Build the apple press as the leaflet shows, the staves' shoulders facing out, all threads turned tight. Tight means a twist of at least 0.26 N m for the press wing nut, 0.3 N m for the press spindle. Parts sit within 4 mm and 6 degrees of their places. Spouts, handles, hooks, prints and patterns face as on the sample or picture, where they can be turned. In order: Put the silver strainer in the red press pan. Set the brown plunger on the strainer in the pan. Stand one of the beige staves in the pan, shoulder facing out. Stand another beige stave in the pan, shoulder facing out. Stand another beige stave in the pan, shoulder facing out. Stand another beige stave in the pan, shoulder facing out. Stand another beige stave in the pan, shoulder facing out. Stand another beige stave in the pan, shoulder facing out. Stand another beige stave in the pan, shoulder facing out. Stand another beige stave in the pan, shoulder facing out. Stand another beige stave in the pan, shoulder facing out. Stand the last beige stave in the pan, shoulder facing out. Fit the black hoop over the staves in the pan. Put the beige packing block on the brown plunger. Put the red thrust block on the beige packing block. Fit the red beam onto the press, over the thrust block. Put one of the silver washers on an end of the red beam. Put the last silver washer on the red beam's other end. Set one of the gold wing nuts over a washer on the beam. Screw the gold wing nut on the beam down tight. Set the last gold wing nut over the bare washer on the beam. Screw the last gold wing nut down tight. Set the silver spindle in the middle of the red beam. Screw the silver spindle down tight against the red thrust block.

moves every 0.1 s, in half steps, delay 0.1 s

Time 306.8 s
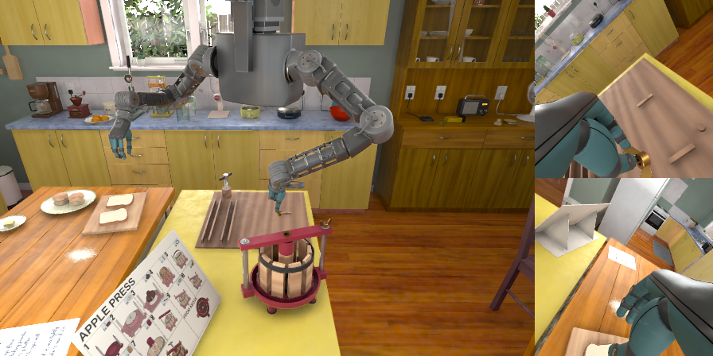C526 R356623561500600500486500401036t515522624i524572626m506572625r490540566e386587669 L507667530486599497503498400000t516464624i517444625m507455563r490457556e588574505

L464452395478458529500t501491497i501508497
L463452398478458527500t501492498i501507498m500499500
L463454400475460523500t501491497i501509497
L460454397472460523500t501493498i501508498
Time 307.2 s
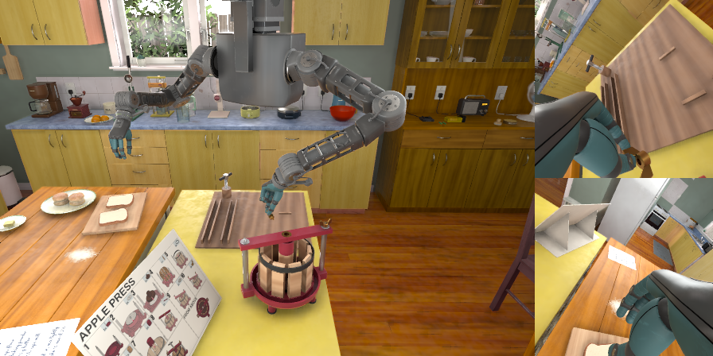C526 R356623561500600500486500401036t515522624i524572626m506572625r490540566e386587669 L499656507470592476535487407000t516464624i516443625m507455563r490457556e596564507

L459454399471458522500t501492497i501509497
L460454400470458517500t501491497i502510496
L459456401469460516500
L456456398466460513500t501489497i502510497
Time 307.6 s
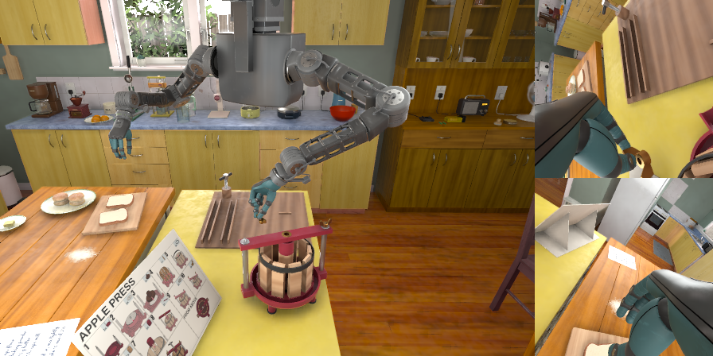C526 R356623561500600500486500401036t515522624i524572626m506572625r490540566e386587669 L490646483469580448563477426000t516464624i516444625m507455563r490457556e597562507

L459460401467460510500
L461468410470462507500
L469480426475470505500
L479492450483480504500
